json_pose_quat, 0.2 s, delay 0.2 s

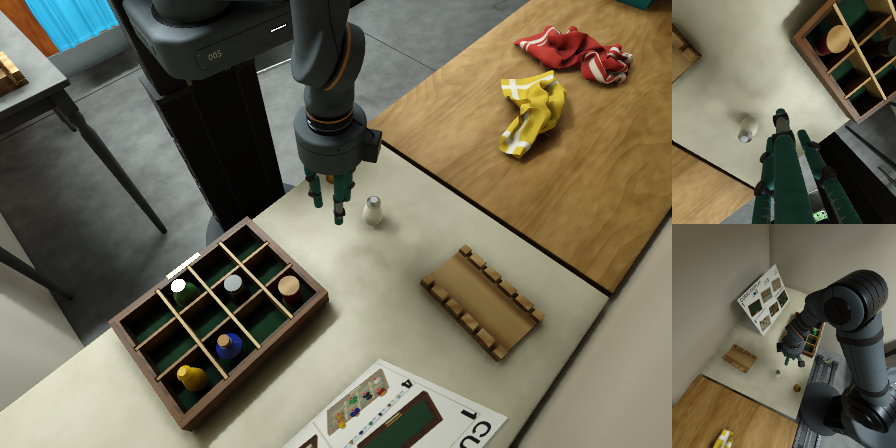R 446 15 107, 0 0 -100, 14 -99 0, 44. Base. Camera 780 -206 672, -45 30 -84, 59 80 -3
{"arm": {"position": [0.446, 0.015, 0.107], "rotation": [0.002, 0.998, 0.070, -0.001], "gripper": 0.044}, "base": [0.000, 0.000, 0.000]}

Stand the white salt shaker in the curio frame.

{"arm": {"position": [0.459, 0.091, 0.101]}}
